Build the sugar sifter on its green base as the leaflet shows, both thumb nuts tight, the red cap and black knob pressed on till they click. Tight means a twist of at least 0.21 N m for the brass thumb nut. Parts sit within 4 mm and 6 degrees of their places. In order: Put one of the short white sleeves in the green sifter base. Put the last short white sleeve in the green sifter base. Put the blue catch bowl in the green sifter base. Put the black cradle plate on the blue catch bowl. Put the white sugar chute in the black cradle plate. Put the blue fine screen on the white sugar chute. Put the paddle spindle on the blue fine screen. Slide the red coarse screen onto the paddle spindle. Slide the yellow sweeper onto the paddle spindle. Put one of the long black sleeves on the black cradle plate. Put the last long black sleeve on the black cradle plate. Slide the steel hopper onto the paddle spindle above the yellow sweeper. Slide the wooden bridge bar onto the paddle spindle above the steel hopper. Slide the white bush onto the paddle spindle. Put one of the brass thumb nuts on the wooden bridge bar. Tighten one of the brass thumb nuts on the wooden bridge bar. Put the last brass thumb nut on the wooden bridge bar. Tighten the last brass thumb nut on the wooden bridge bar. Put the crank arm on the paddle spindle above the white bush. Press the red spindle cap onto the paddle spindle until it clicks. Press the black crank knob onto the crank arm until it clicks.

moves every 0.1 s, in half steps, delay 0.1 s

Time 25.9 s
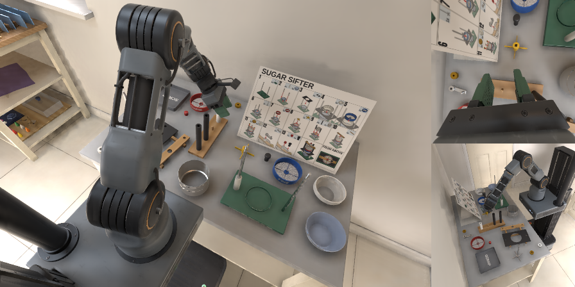C551 R521648409558581488480500402040e479551350

R461560588498468479500
R467570578499472482500
R478566549501482488500
R490554523502490494500
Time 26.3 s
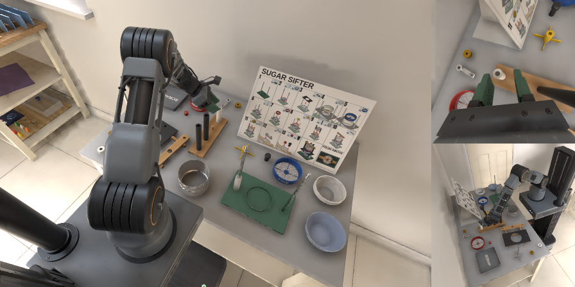C551 R512661427571571501502500400040e472567364

R498530509
R500510503
hold
hold
R501500498
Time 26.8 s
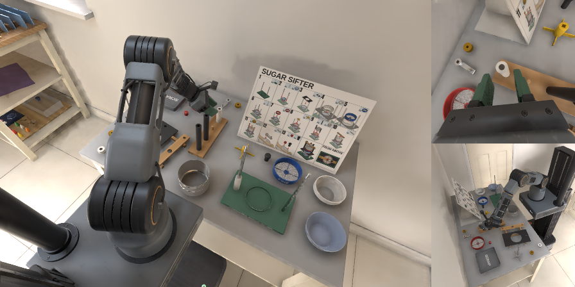C551 R511667429572569504505501400040e471573367

R504504498
R517522500
R533540502
R536546502
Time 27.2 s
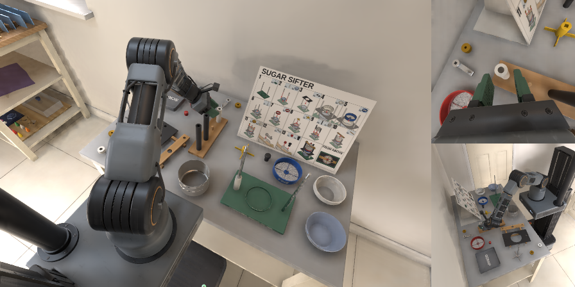C551 R515671429572570504504500400040e473576369

R530538500
R517520500
hold
hold
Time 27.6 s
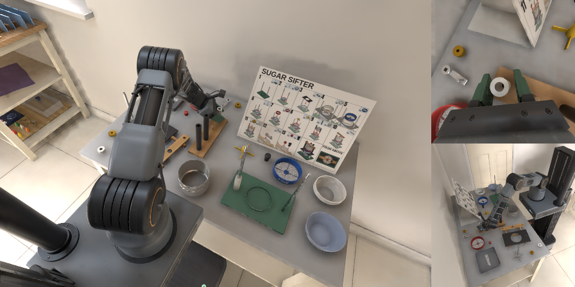C551 R519676429572570504504501400040e476580370

hold
hold
R500500500500500500460
hold
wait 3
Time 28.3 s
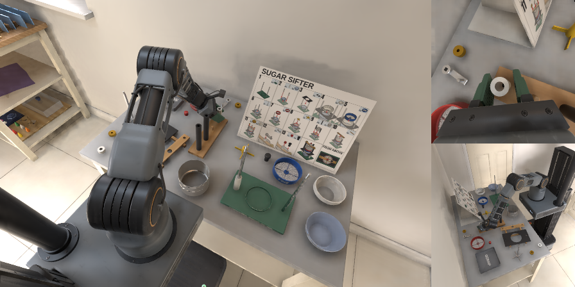C551 R519676429572570504505501400033e476580370

hold
hold
hold
R500488500
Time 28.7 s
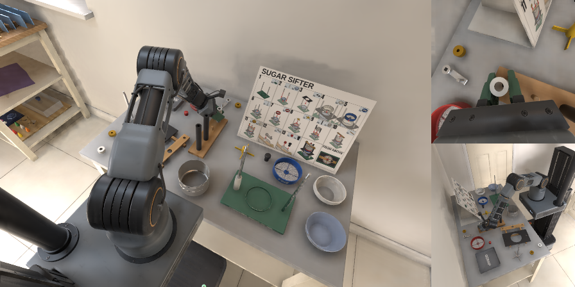C551 R519676429572570504505501400020e476580370

R500464500
R503442492500496500500
R509432482500492500500
R520426467500486500500
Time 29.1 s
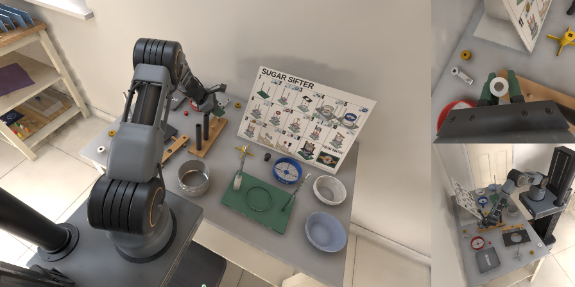C551 R520667428572570506507501400020e476574367

R530422450500478500500
R533418440500474500500
R535418436500474500500
R534422438498474499500
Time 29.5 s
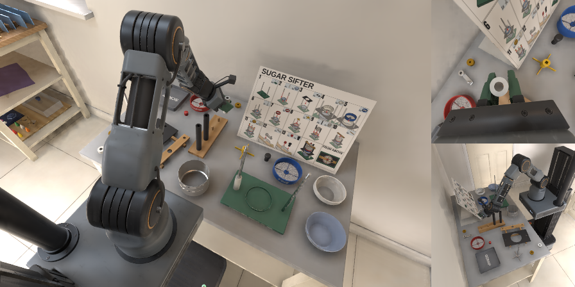C551 R526650417570569518524501403020e478556354

R534422438498472499500
R534420438500472500500
R534420438500474500500
R534420438500474500500
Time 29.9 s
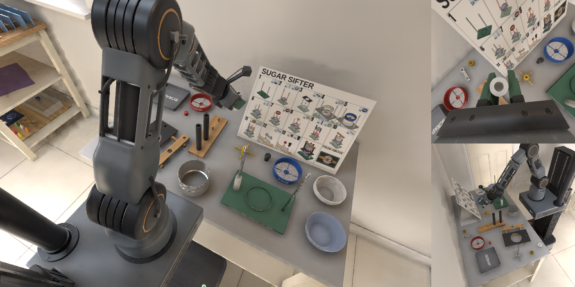C551 R534632403564569533545501411020e479540333

R534420438500472500500
R528432446500476500500
R520454463498484499500
R515468474498488499500
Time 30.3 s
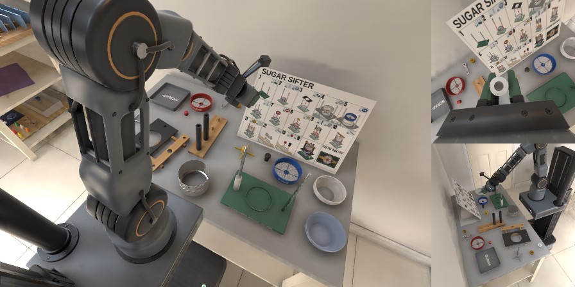C551 R540616390557569545561501421020e475532312

R514472475500490500500
R513470472500490500500
R514474475497488500500
R511482478497488500500
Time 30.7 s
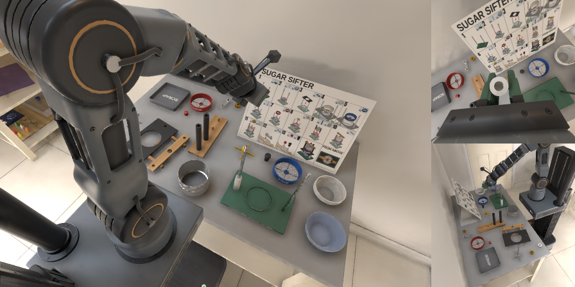C551 R543610384553569549567500426020e472531305

R512488477500490500500
R512490477500490500500
R512488477500490500500
R512488477500490500500
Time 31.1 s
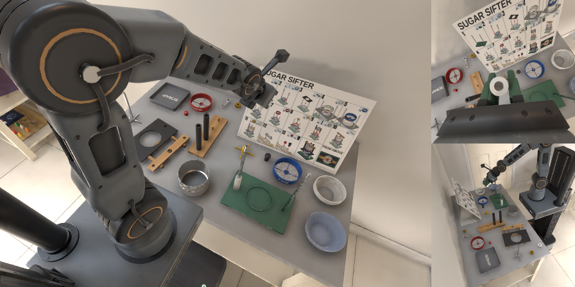C551 R546607379549569553573500432020e470530301

R511490478500490500500
R512492477498488499500
R519496464498482499500
R526500449500478500500
